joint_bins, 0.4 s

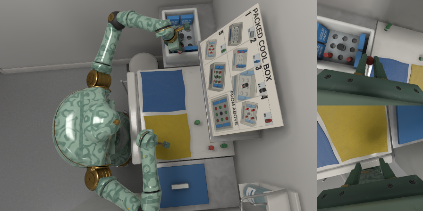R joints 141 31 -86 122 -92 113 -124, 377 -89 151, 0 0 -100, 0 -100 0, 50. L joints 149 67 -98 101 -123 114 -2, 566 388 219, 47 2 -88, 3 -100 0, 20. Torso joints 153. Base. Camera 423 -138 1277, 1 21 -98, 100 -5 0

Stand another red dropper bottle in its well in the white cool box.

128 128 128 128 128 128 128 116 118 123 125 73 130 114 85 2 128 128 128 128
